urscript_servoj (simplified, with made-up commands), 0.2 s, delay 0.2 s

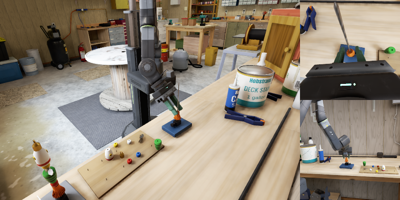R joints 38 47 106 -93 -35 -137, 563 -230 101, 62 24 -74, 35 -94 -1, 34. Torso joints 422. Camera 1022 -670 495, -74 48 -48, 56 82 -4
servoj([0.6689, 0.8246, 1.8450, -1.6265, -0.6132, -2.3902])
rq_move(175)
set_torso([0.422])

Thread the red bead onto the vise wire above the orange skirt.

servoj([0.7572, 0.7861, 1.8439, -1.7101, -0.6171, -2.3217])
rq_move(185)
